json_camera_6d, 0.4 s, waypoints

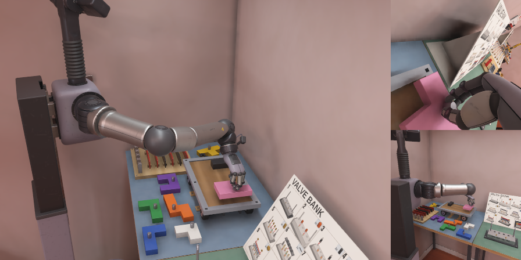R 138 194 1343, -10 90 43, 44 43 -79, 6, tips 13 29 104, 19 48 105, 5 49 105, -8 36 47. Base. Camera 873, 1 -91 -42
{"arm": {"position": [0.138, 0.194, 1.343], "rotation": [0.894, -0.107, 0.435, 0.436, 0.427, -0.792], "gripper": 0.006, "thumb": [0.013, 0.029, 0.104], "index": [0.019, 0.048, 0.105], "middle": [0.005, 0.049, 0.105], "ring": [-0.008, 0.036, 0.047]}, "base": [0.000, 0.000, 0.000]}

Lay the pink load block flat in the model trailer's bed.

{"arm": {"position": [0.138, 0.204, 1.348], "rotation": [0.894, -0.108, 0.436, 0.437, 0.427, -0.791], "gripper": 0.000, "thumb": [0.014, 0.040, 0.100], "index": [0.019, 0.043, 0.103], "middle": [0.005, 0.044, 0.103], "ring": [-0.008, 0.035, 0.047]}, "base": [0.000, 0.000, 0.000]}
